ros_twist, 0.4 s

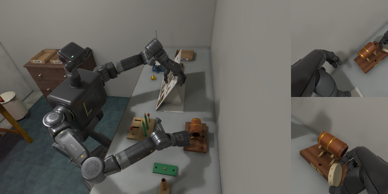R 639 10 81, -1 41 -91, 86 47 21, 35, tips 14 11 125, 15 77 125, 7 45 63, -10 43 56, -22 42 51. L 541 200 313, 0 1 -100, -100 0 0, 67, tips 15 -5 124, 24 -88 125, 6 -88 125, -10 -40 66, -22 -39 60. Base. Camera 757 -578 925, -35 67 -66, 92 37 -12

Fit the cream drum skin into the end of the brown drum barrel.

right_twist: {linear: {x: 0.077, y: 0.022, z: 0.020}, angular: {x: 0.46, y: 0.41, z: -0.34}}
right_gripper: {position: 0.020}
right_thumb: {thumb_x: 0.000, thumb_y: 0.000, thumb_z: 0.000}
right_index: {index_x: 0.000, index_y: 0.000, index_z: 0.000}
right_middle: {middle_x: 0.000, middle_y: 0.000, middle_z: 0.000}
right_ring: {ring_x: 0.000, ring_y: 0.000, ring_z: 0.000}
right_little: {little_x: 0.000, little_y: 0.000, little_z: 0.000}
left_twist: {linear: {x: 0.000, y: 0.000, z: 0.000}, angular: {x: 0.00, y: 0.00, z: 0.00}}
left_gripper: {position: 0.068}
left_thumb: {thumb_x: 0.000, thumb_y: 0.000, thumb_z: 0.000}
left_index: {index_x: 0.000, index_y: 0.000, index_z: 0.000}
left_middle: {middle_x: 0.000, middle_y: 0.000, middle_z: 0.000}
left_ring: {ring_x: 0.000, ring_y: 0.000, ring_z: 0.000}
left_little: {little_x: 0.000, little_y: 0.000, little_z: 0.000}
cmd_vel: {linear: {x: 0.000, y: 0.000}, angular: {z: 0.000}}
